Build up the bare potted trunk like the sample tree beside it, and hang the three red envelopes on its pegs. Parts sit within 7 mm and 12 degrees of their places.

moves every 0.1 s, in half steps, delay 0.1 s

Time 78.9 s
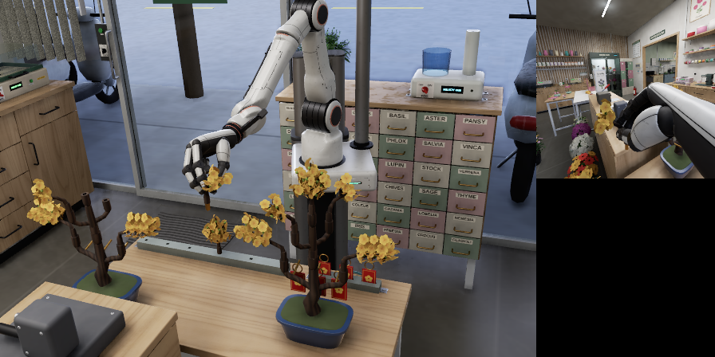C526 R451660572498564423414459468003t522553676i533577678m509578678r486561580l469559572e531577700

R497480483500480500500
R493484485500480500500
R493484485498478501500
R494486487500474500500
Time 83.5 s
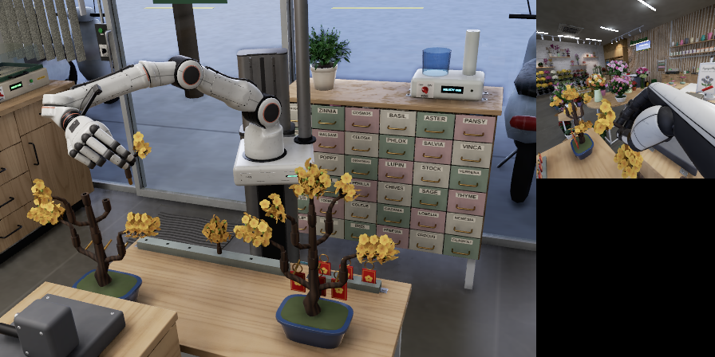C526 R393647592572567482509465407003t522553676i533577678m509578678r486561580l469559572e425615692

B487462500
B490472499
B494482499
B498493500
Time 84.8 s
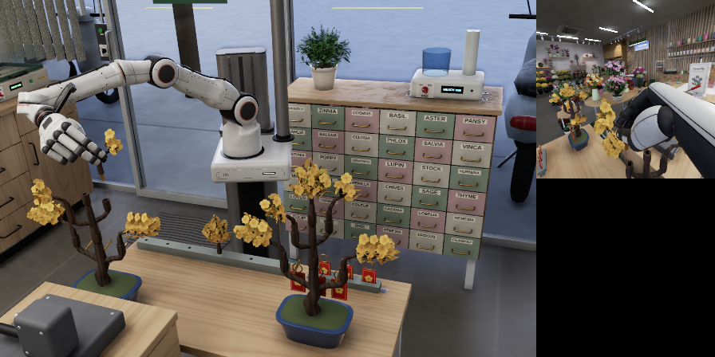C526 R375647600572567482509465407003t522553676i533577678m509578678r486561580l469559572e406615700

R499550498498494501500
R502540499
R503522501499498503500
hold
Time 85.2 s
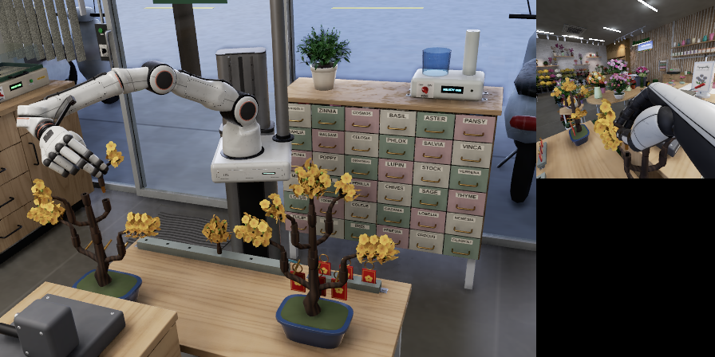C526 R374657599572567483512464408003t522553676i533577678m509578678r486561580l469559572e404620698

R502496503t503537483i496482492m498480489
R502498503
hold
hold
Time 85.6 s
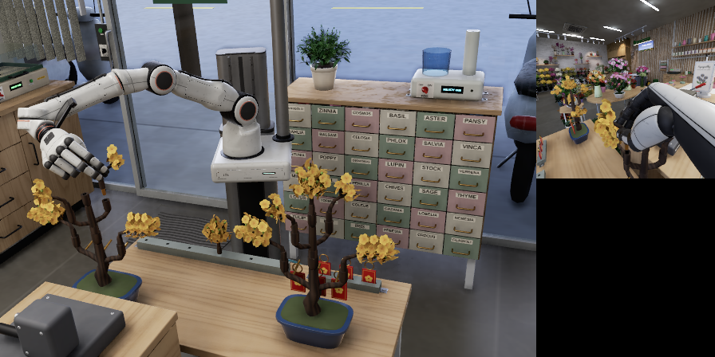C526 R374658599572568484513464408003t522553676i533577678m509578678r486561580l469559572e404620698

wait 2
R504508502499498498500
R506520501496498498500
R506524501
R504516502499500498500
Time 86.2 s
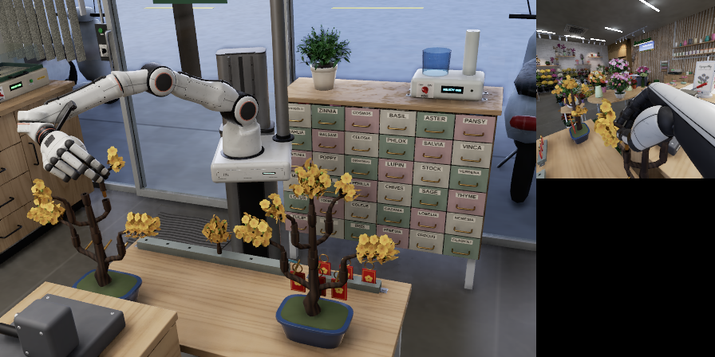C526 R374660599572567483514463408003t522553676i533577678m508578678r486561580l469559572e403621698

R502508503
hold
hold
hold
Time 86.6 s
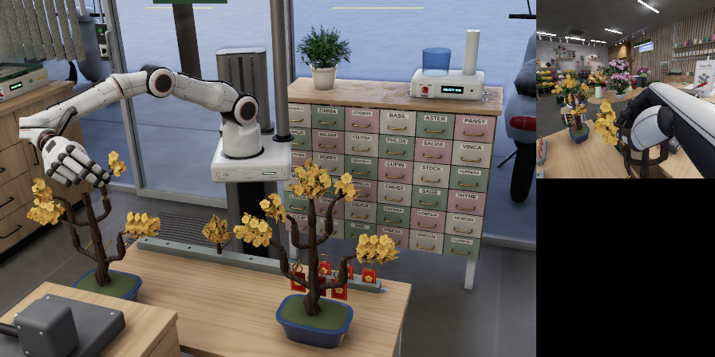C526 R375663599573566483513462408003t522553676i533577678m508578678r486561580l469559572e403622697

R504508502t501519493i498491496m499490495
R504518502t499500500i500499500m500499500
R503518501t500499500i500501500m500501500
R503510501t500499500i500502500m500502500
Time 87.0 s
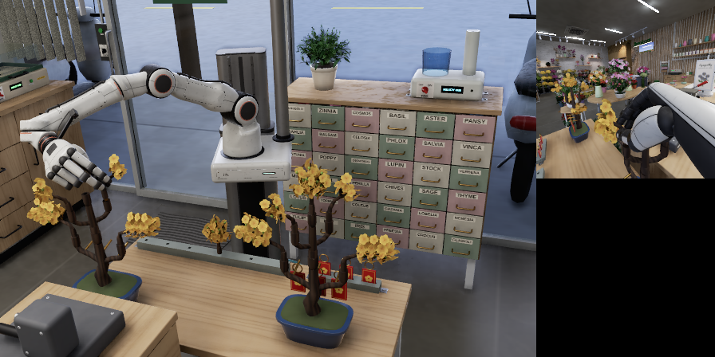C526 R375666599573566483513462408006t521551676i534578678m508579678r486561580l469559572e403622697

R502504503t500499499i500502499m500502499
Rt500498500i500503500m500502500
Rt500492500i500510500m500509500r500497504l501498503
Rm501509500r500496505l501496505
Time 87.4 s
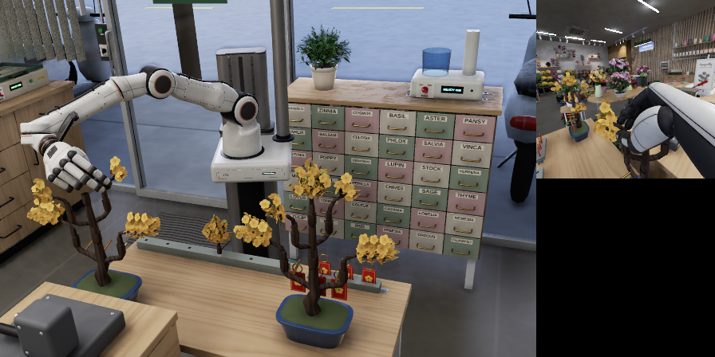C526 R375667599573566483513462408011t521549676i534581678m508582678r486561580l469559573e403623697

Rt500495500r500499507l501497508
Rm501502500r500499504l500499504
Rr500500503l501500503
Rr500500503l501500502
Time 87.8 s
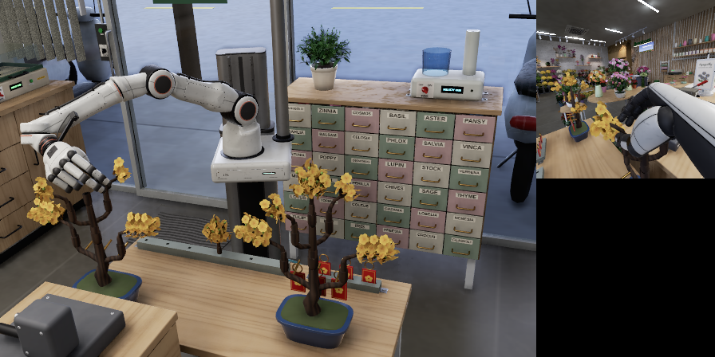C526 R375667599573566483513462408026t521543676i534589678m509590678r486558587l469556580e403623697

Rr500500503
Rr500500503l500500503
Rr500500503
Rr500500503l500500503
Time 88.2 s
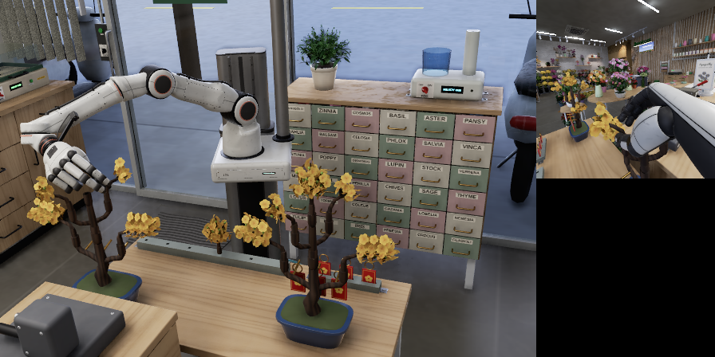C526 R375667599573566483513462408026t521543676i534589678m509590678r486558591l470555582e403623697

hold
R499492503t500496500i500505500m500505500r500499502
R487482506t500495500i500506500
R471470511
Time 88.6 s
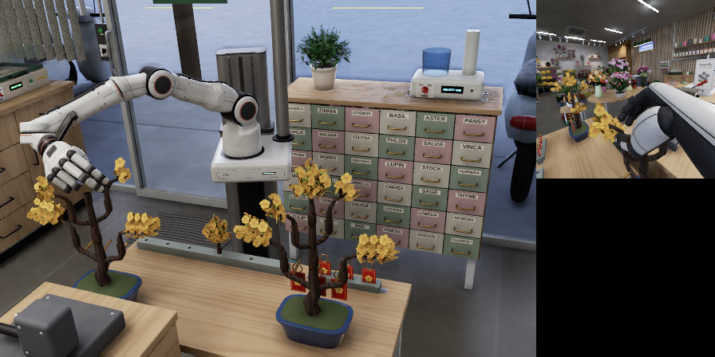C526 R374666599573566483513462408030t521541676i534592678m509592678r486557593l469555585e403623697

R460462516
R459466526502502499500
R472496546507504496500
R490524559510506494500
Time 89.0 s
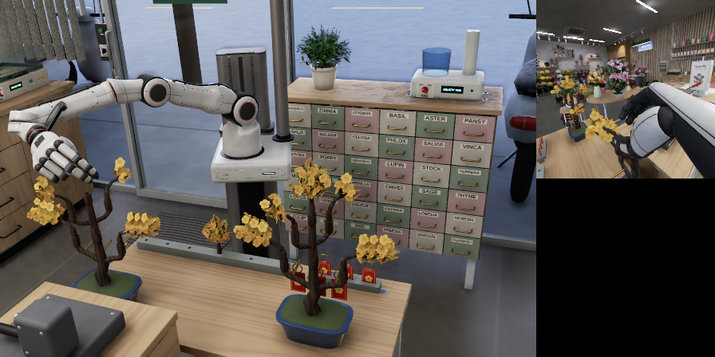C526 R365660603573566483512463408036t521538676i534595678m509595678r486557594l469555585e398630698

R506538558512506493500
R521546553511504495500
R534552547510504496500
R543554542510504496500
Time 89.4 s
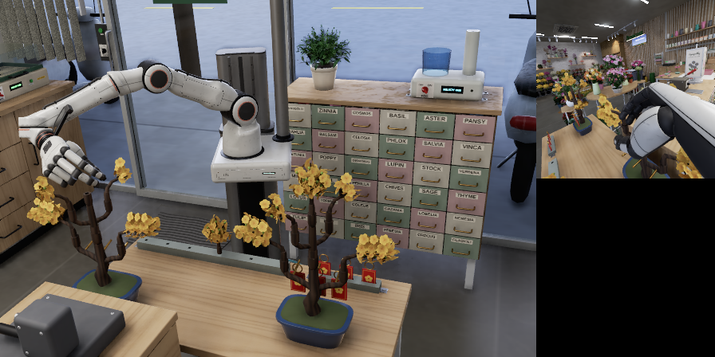C526 R366668614575564485507470405036t521538676i534595678m509595678r486557594l469555585e400620704

R554562537510504496500
R562568532510504496500
R568570526510502496500
R570572522510502496500
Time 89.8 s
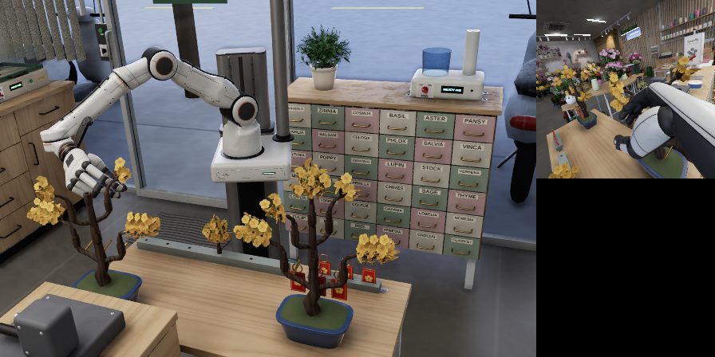C526 R378682622578562486502476403036t521538676i534595678m509595678r486557594l469555585e405610708

R570576522510502496500
R568578526508502497500
R565576528508502497500
R566576529508502497500
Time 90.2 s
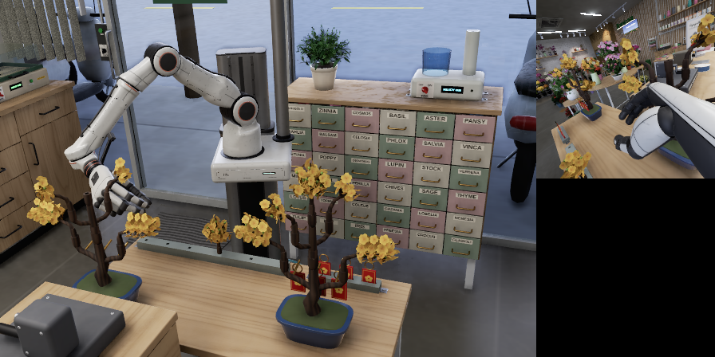C526 R395701627580559489499483402036t521538676i534595678m509595678r486557594l469555585e408607708

R567576531508504497500
R568578533511506498500
R568576533511506498500
R568574533509506499500
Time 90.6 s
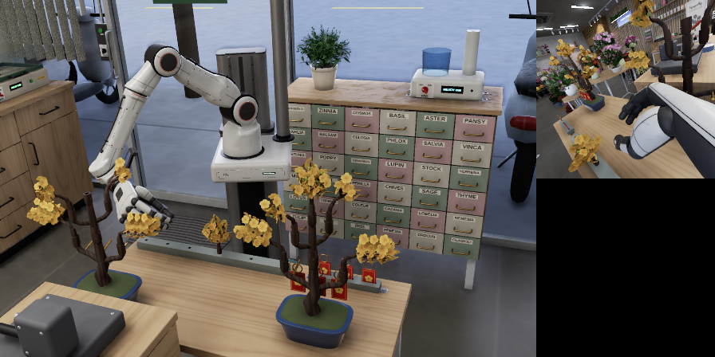C526 R407716633581558489495489401036t521538676i534595678m509595678r486557594l469555585e409607707

R567572531509508499500
R569570530511508498500
R568562526509506499500
R566554518507504500500
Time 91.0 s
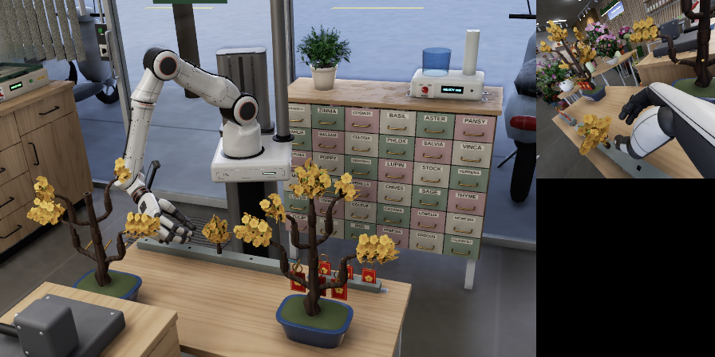C526 R424734640582556489489497401036t521538676i534595678m509595678r486557594l469555585e408610704

R565546509504502500500
R558536501503502501500
R547530496
R534520498
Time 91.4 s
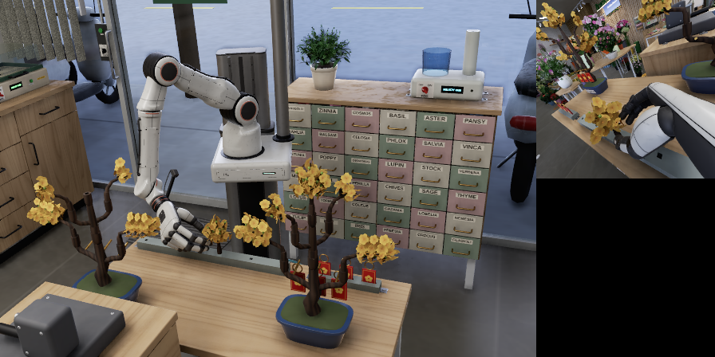C526 R437744641582556489487500401036t521538676i534595678m509595678r486557594l469555585e408613699

R519510500500500500500
hold
hold
hold
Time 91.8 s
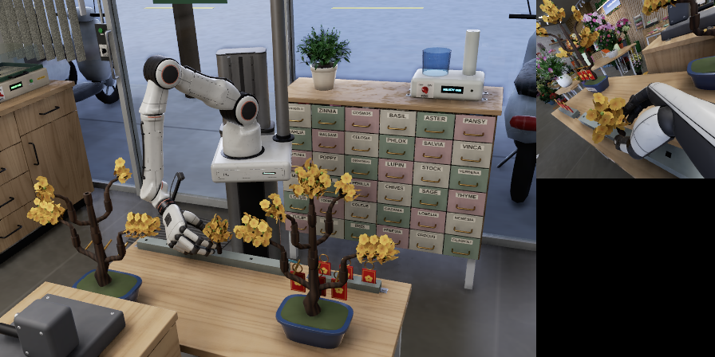C526 R441746641582556489487500401036t521538676i534595678m509595678r486557594l469555585e409615697

hold
R500500500
R499500498
hold
R500498500
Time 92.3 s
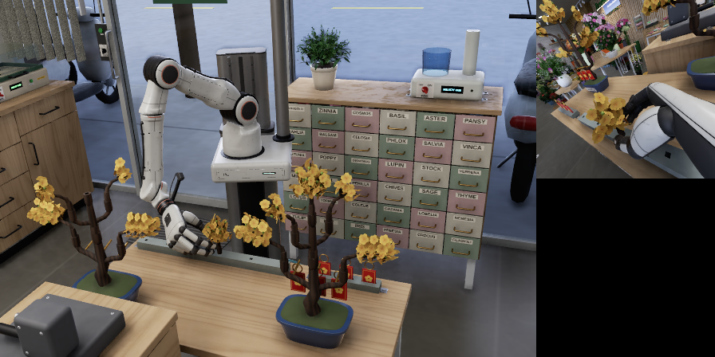C526 R440746641582556489487500401036t521538676i534595678m509595678r486557594l469555585e409615697

hold
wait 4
R510504501t500504500i500495500m500495500
R519510497
R523512495i500495500m500495500
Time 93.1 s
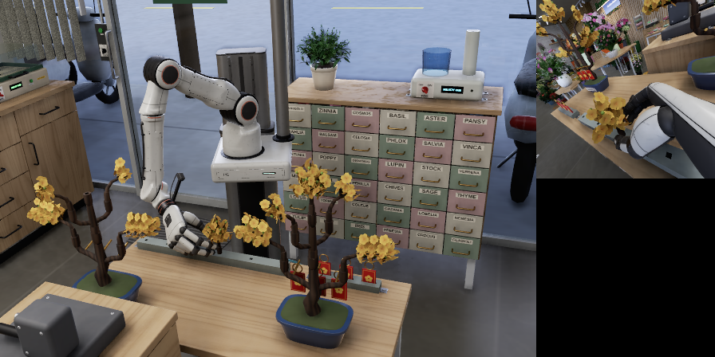C526 R441747640582556489487500401032t521540676i534593678m509592678r486557594l469555585e409615696

R519510497t500503500i500495500m500495500
Rt500503501i500495500m500495500
R506500501i500495500m500494500
R501498502t500504500i500495500m500494500
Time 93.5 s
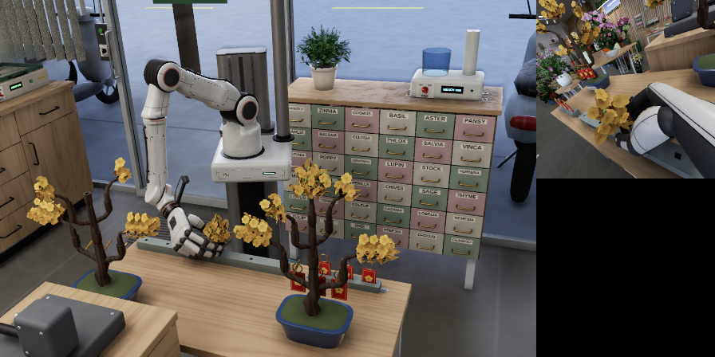C526 R444749640582556489487500401022t522543677i534587678m509586678r486557594l469555585e410617694

Rt500506500i500495500m500494500
Rt500506500i500494500m500494500
Rt500505500i500494500m500499500
Rt500500499i500493499
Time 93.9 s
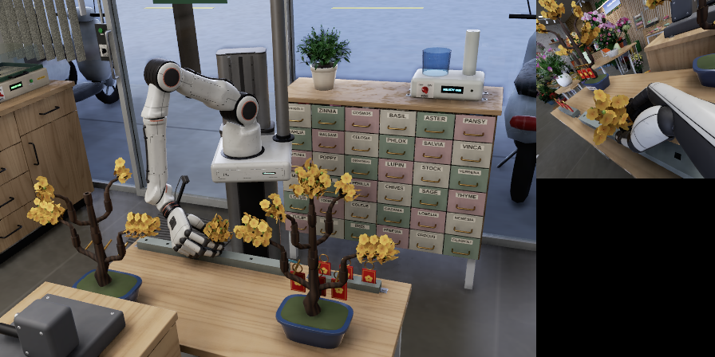C526 R444749639582556489487500401012t522548677i534582679m509581679r486557594l469555585e410617694

Ri500492499
Rt500510497i499494498m499494498r500500499l501500499
R502498503498498501500t502526492i497488495m499487494r500501496l501501497
Rt503540485i495481492m498481491r500500496l501501496
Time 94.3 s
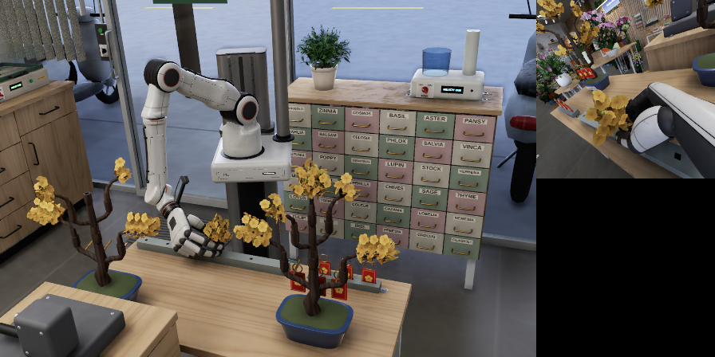C526 R444749639582556489486500401012t522547677i535579679m509580678r486557594l470555585e410617694

R502496503t504542482i496482492m498479489r500500496
R501490502i497484493r500500496l501501496
R501482502r500500496
R501470502r500500496l500501497
